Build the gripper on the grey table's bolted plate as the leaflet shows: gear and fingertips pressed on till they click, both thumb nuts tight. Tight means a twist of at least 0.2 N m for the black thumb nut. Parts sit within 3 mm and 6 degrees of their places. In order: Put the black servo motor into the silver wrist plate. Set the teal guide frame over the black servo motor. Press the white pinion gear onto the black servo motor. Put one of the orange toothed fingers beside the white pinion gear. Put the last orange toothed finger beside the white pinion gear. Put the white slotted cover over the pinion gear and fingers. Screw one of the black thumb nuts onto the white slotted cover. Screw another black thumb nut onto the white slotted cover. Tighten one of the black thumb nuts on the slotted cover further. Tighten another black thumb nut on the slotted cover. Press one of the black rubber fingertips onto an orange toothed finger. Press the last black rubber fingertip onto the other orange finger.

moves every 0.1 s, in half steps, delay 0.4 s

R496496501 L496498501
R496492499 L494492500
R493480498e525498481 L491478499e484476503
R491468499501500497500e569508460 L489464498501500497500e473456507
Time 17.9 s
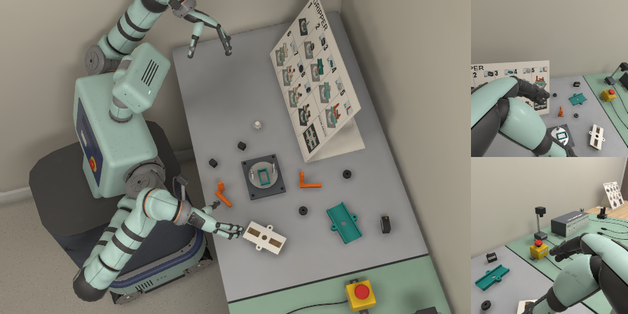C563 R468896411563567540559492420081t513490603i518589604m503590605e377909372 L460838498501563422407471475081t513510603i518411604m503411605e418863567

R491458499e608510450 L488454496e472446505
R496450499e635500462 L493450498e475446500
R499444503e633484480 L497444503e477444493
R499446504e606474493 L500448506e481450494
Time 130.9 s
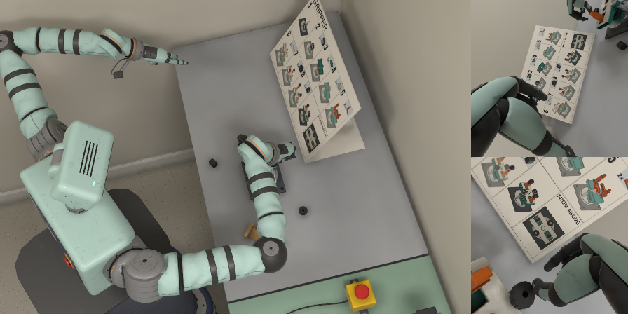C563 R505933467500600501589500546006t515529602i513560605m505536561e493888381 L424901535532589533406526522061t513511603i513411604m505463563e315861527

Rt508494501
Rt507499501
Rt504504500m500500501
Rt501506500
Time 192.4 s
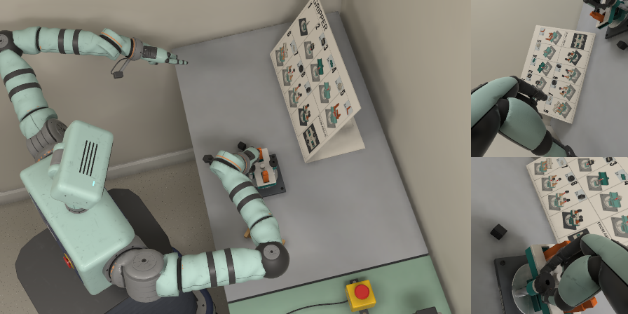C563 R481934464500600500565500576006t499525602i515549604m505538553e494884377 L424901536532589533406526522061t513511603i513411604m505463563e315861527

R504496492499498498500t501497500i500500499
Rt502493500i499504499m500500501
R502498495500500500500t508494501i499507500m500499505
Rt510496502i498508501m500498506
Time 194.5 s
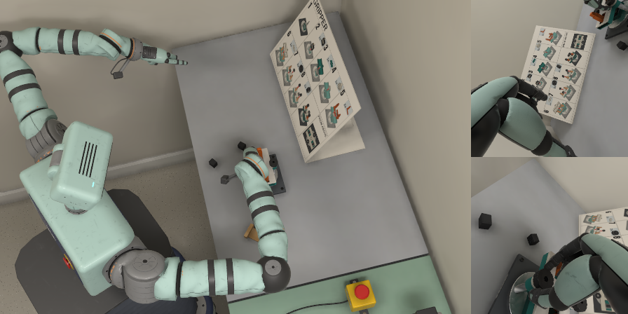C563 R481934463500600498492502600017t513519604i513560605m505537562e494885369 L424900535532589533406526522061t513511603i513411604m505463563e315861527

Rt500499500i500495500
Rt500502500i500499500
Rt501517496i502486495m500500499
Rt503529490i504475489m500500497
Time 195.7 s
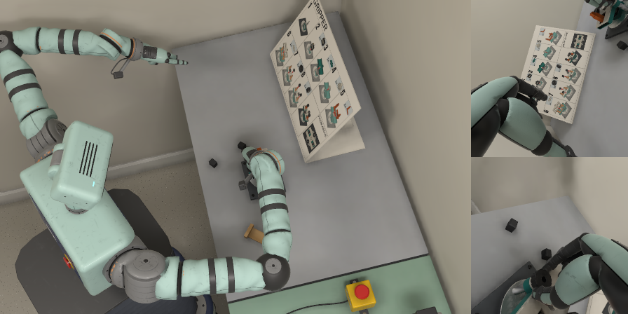C563 R481934464500600500463500593010t509522604i515553605m505537558e494887370 L424900535532589533406526522061t513511603i513411604m505463563e315861527

Rt519537481m500501498
Rt519537481
hold
R494496496500504500500
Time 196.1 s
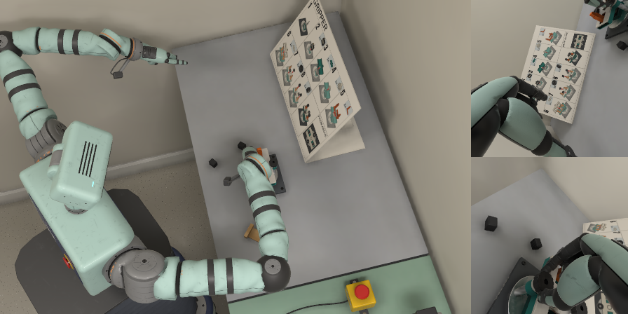C563 R480934464500600500496500600008t502524603i515552605m505537555e495884368 L423900536532589533406526522061t513511603i513411604m505463563e315861527

R492496496500516500500t519537480
R492496496500528500500
R491496499500534500500
R491496499500534500500t521536480i506469482
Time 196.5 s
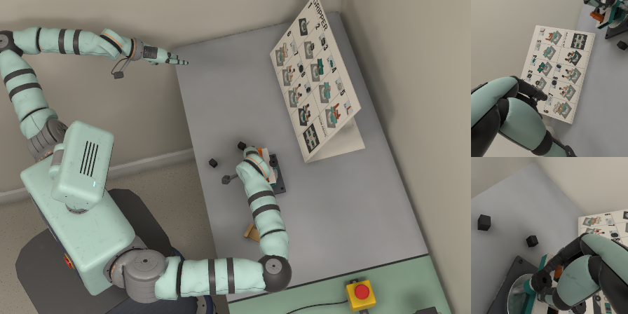C563 R481934464500600500500500600008t504524603i514551605m505538553e495883368 L424900535532589533406526522061t513511603i513411604m505463563e315861527

R491494499500522500500t523536480
hold
hold
R490496497498512501500t525536480
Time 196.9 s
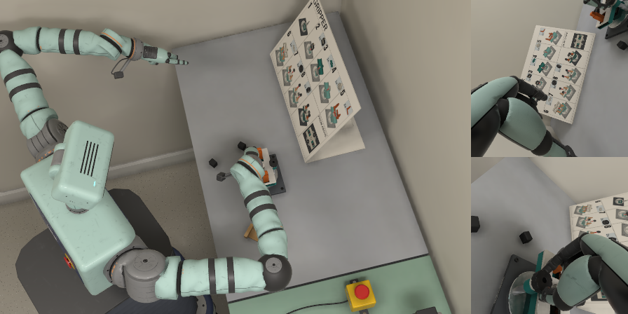C563 R481934464500600500518500598006t502525603i514551604m505538553e495883369 L424900535532589533406526522061t513511603i513411604m505463563e315861527

R491496499498522501500
R491496499498526501500t515533483i506468480
R489494499498526501500
hold
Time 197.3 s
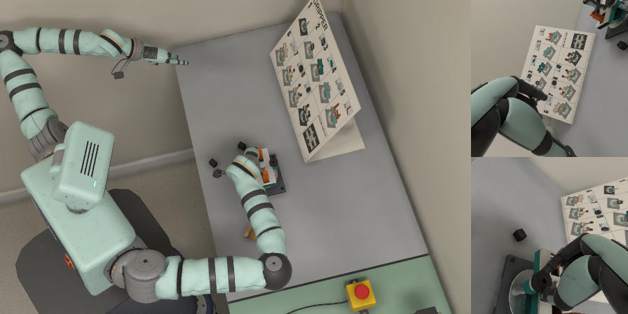C563 R481934464500600501528499596005t501526602i514551604m505538553e495883370 L424900535532589533406526522061t513511603i513411604m505463563e315861526

R492494496500506500500
Rt519528487i505471482
hold
R492494494497498499500t519527488
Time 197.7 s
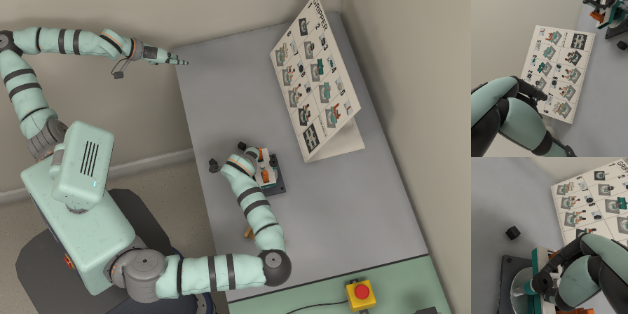C563 R481934464500600501544500590000t496530600i515549604m505538553e495883372 L424901536532589533406526522061t513511603i513411604m505463563e315861526

R494494494497494499500t517520494i502479489m500500502
R496494493498488501500t515502502i500497498m500500505
R497494492498486501500t512490504i497510501m500499508
R498496494500486500500t516487505i498511502
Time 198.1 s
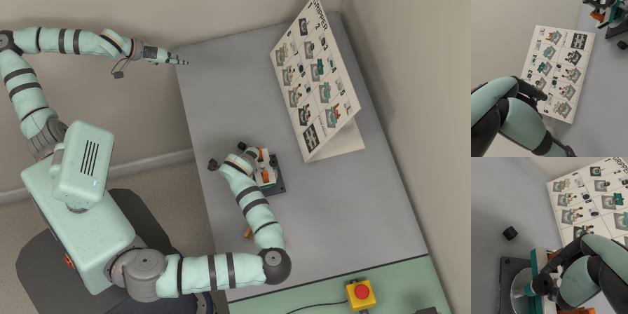C563 R481934465500600501546499589000t495532599i515548604m505538553e494883372 L424901536532589533406526522061t513511603i513411604m505463563e315861526

R497498497500490500500t517486504i498510501m500500504
Rt516490502i499505500 L497498499
R499498498t507497501i499501500m500500501
Rt500501500
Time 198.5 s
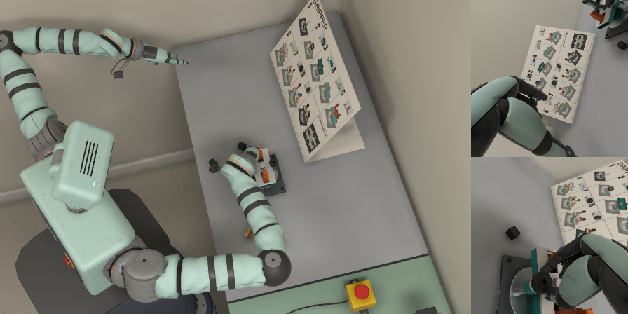C563 R481934464500600500540500592003t498529601i515553604m505537558e495882371 L424900535532589533406526522061t513511603i513411604m505463563e315861526

Rt497503500i500499500
hold
Ri500499500
hold
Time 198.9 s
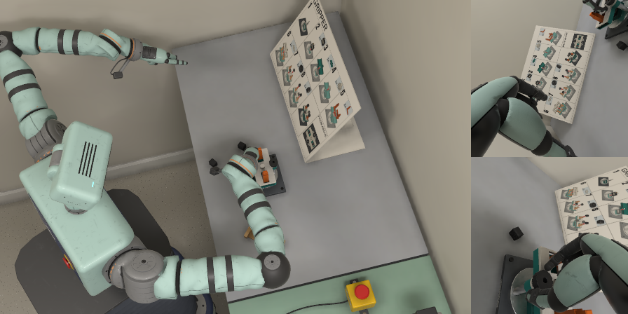C563 R481934464500600500536500593021t516516605i513562605m505537562e495883370 L423901535532589533406526522061t513511603i513411604m505463563e315861527

R497498499500482500500
R499498496500452500500
R501496496500432500500
R501496497500428500500
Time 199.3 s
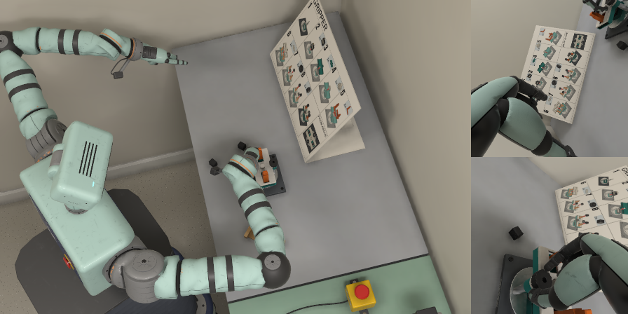C563 R481934464500600500536500593018t513518605i513561605m505537562e495883370 L424900535532589533406526522061t513511603i513411604m505463563e315861527

R499496498503444501500t500505500i500494500
R497496499503474501500
Rt500505500i500494500
Rt499500500i500494500
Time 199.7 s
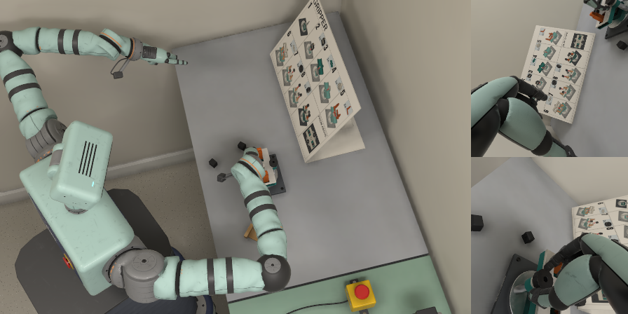C563 R481934463500600499505501600018t513518605i513561606m505537562e495883368 L424901536532589533406526522061t513511603i513411604m505463563e315861527

R499496498500500500500t500508498i501491498
Rt502523492i504478491m500500498
Rt504535484i506468482m500500497
Rt503530487i505472486
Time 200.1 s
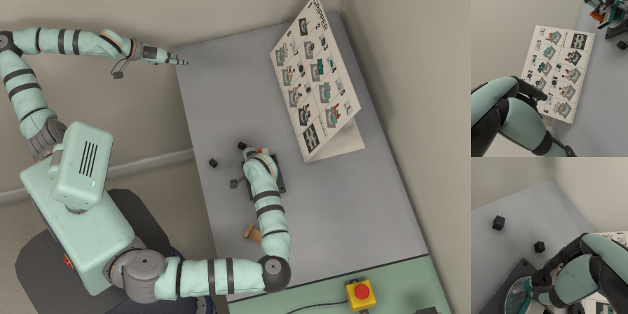C563 R481934463500600500480500598013t513521605i513556606m505537562e495884368 L424900535532589533406526522061t513511603i513411604m505463563e315861527

R497496497500510500500t502533485i504470483m500500497
R497496497500528500500t502536483i506467481
R497496497500540500500t502529487i505472486m500500497
R497496499500544500500t503522492i503479491
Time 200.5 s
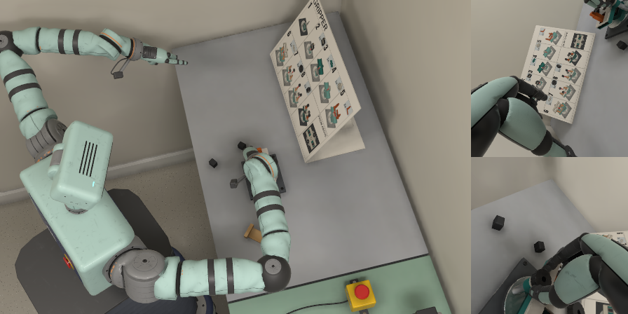C563 R481934464500600500480500598010t514522604i515553606m505537560e495884368 L424901536532589533406526522061t513511603i513411604m505463563e315861527

R497496499500546500500t506525490i504476489m500500497
R497496499500546500500t507524491i503478490
R499496498500534500500t509520494i503482493m500500498
R499496498500516500500t511524491i503479491m500501498
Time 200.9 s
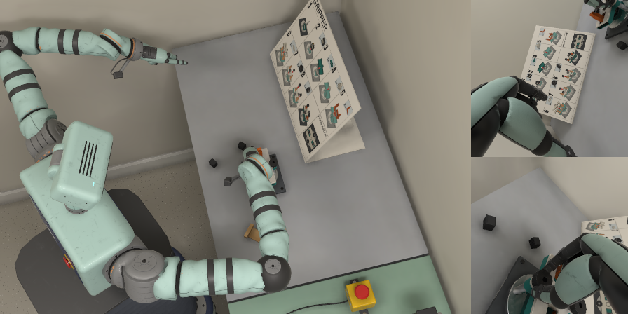C563 R481934463500600500498500600009t511523604i514553605m505537557e495882368 L424900535532589533406526522061t513511603i513411604m505463563e315861527

Rt513528489i503476489
Rt513531486i502473486
Rt513534483i500470482
R497496497499508498500t514537481i504467480
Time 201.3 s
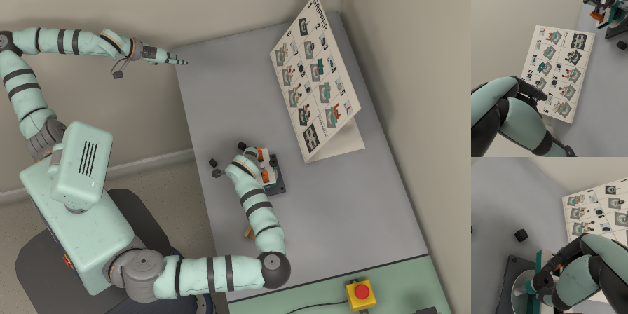C563 R481934464500600500529500596009t506523604i514552605m505537554e495881370 L424901536532589533406526522061t513511603i513411604m505463563e315861527

R501496496500524500500t515537480
R501496497500534500500t517537480i506468481
R501496497500536500500
R501496497500530500500
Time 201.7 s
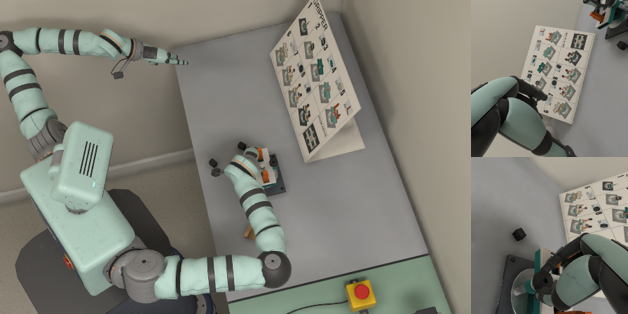C563 R481934464500600500531500595009t506523604i515552605m505538553e495881370 L424900535532589533406526522061t513511603i513411604m505463563e315861527

R502496495
Rt522537480
hold
Rt524537479
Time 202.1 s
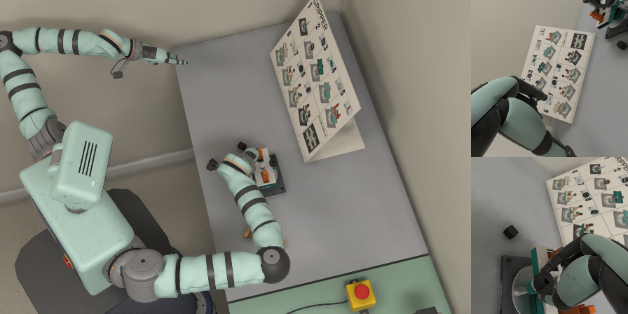C563 R481934464499600500550500586008t503524603i515551605m505538553e495881373 L423901536532589533406526522061t513511603i513411604m505463563e315861527

R502496495499510498500
R502496495499526498500
R502496495500536500500
R502496495500538500500
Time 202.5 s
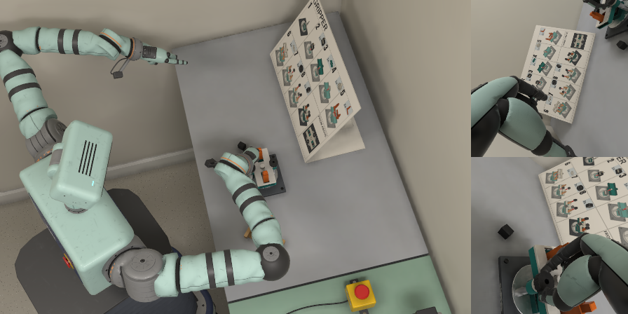C563 R481934464499600500555500583008t502524603i515551605m505538553e494881374 L424901536532589533406526522061t513511603i513411604m505463563e315861527

R501496496500530500500
hold
hold
R500496494
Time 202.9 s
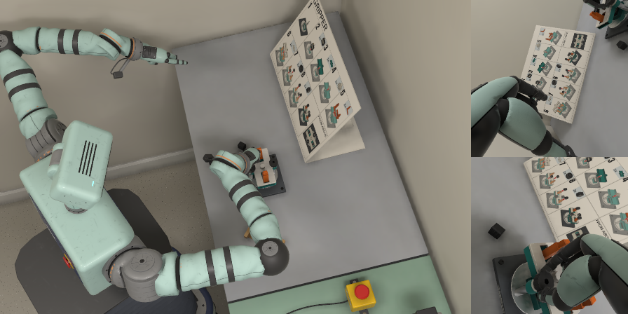C563 R481934464500600500570500572008t503524603i515551605m505538553e494880377 L424901536532589533406526522061t513511603i513411604m505463563e315861527

hold
R500496494498512501500
R500496494498526501500
R501496496499536498500
R500496494500540500500
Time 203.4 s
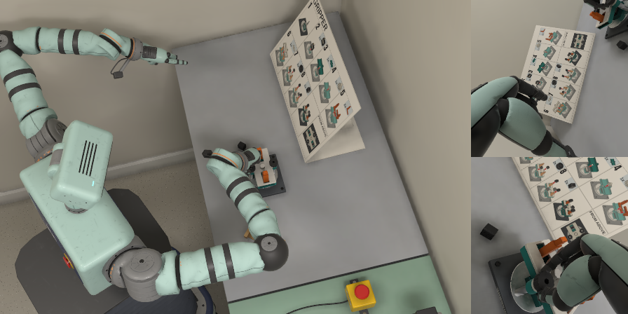C563 R481934464500600501576500565008t503524603i515551605m505538553e494880380 L424901536532589533406526522061t513511603i513411604m505463563e315861527

R500496494500532500500
hold
hold
R499494492498504501500
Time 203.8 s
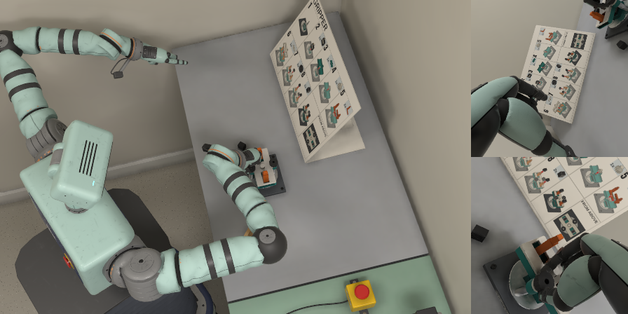C563 R481934464500600501587500550007t502525603i515551605m505538553e493878384 L424901536532589533406526522061t513511603i513411604m505463563e315861527

hold
hold
R499496492500498500500t515520494i501482492
R501496491500492500500t501500500i500499500
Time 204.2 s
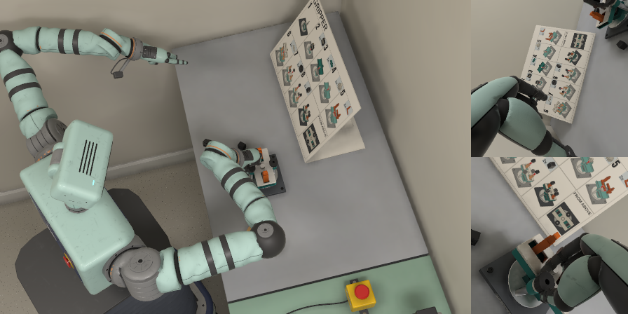C563 R481934464500600501591499542006t501525602i515550604m505538553e492877387 L424901536532589533406526522061t513511603i513411604m505463563e315861527

R501496491498490501500t500499500i500501500
R501496491498490501500t501499500i500502500
R501496491498492501500t501498500i500502500
Rt501497500i500501500
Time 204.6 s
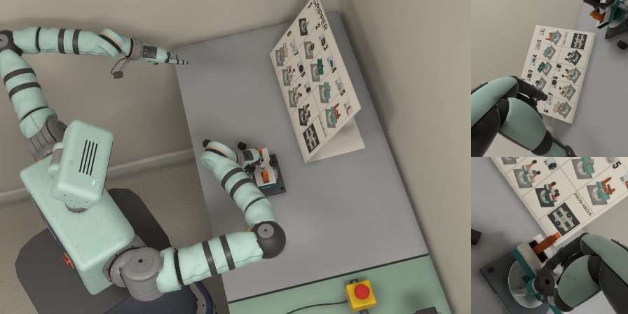C563 R481934464500600501590499544007t500525602i515551605m505538553e492877387 L424901536532589533406526522061t513511603i513411604m505463563e315861527

Rt505493501i499506500m500499503
Rt508495502i498507500m500500505
Rt509498502i497507500m500500505
Rt507500501i498502500m500500505
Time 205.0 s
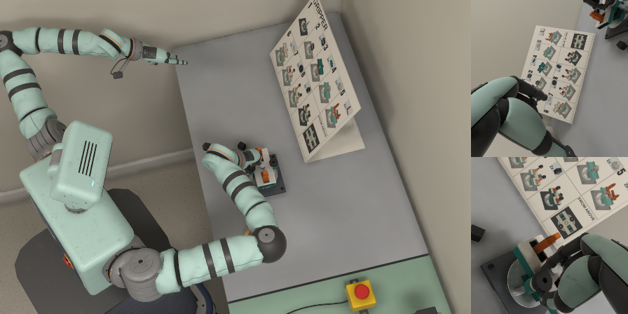C563 R481934464500600500587500550011t500523602i516555605m505538553e493878384 L424900535532589533406526522061t513511603i513411604m505463563e315861527

R499496498t505501501i499499500m500499504
R499484496m500499504
R499468496
R499448498
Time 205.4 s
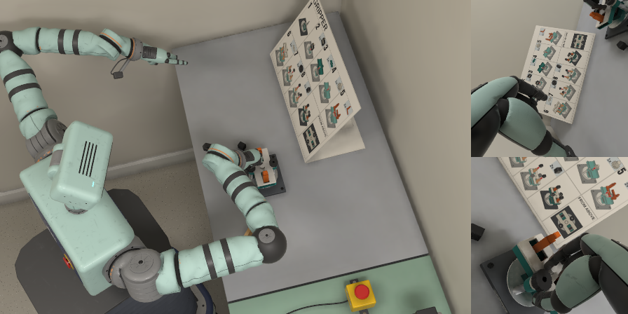C563 R481934463500600500587500550020t509518604i514562605m505537558e493878384 L424901535532589533406526522061t513511603i513411604m505463563e315861527

R499440498500498500500t501499500
R506456498500486500500
R513478500500474500500
R517494500500466500500
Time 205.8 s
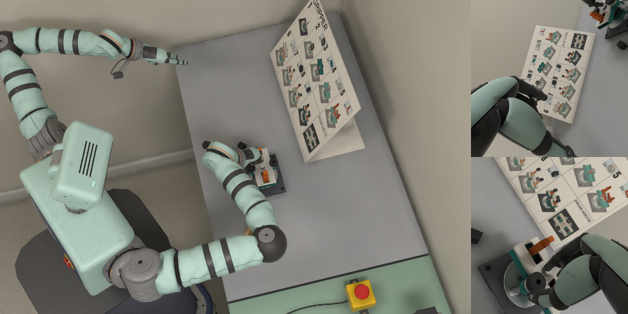C563 R481929463500600500587500550018t512518605i513561605m505536562e493876384 L424901536532589533406526522061t513511603i513411604m505463563e315861527

R520500502500464500500
R520500502503464501500
R517500500503464501500
R517502500500464500500
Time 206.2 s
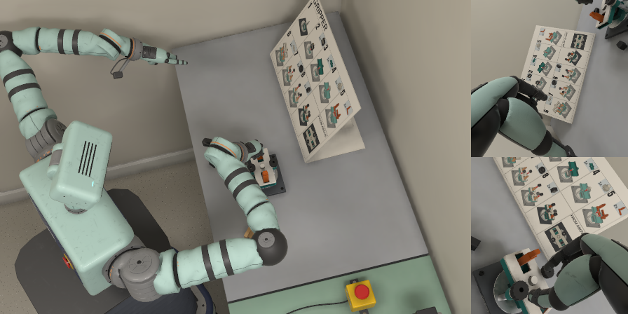C563 R483922464500600499579500562019t513518605i513561605m505536562e493872381 L423901536532589533406526522061t513511603i513411604m505463563e315861527

R520502502500464500500
R518502502502464499500
R518504502502464499500
R520506502500464500500
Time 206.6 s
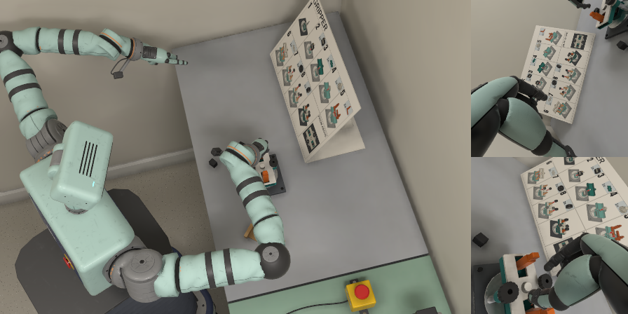C563 R487923465500600500558501581019t513517605i513561605m505536562e495876374 L424900535532589533406526522061t513511603i513411604m505463563e315861527

R517506500500464500500
R517506500502464499500
R518506502502464499500
R515508501500466500500
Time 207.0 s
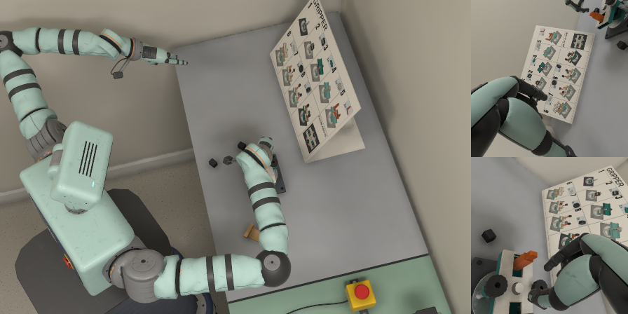C563 R492924466500600500534500594019t513517605i513561605m505536562e495880371 L424901535532589533406526522061t513511603i513411604m505463563e315861527

R513508500500470500500
R509508501502476499500
R504506499502482499500
R499502498
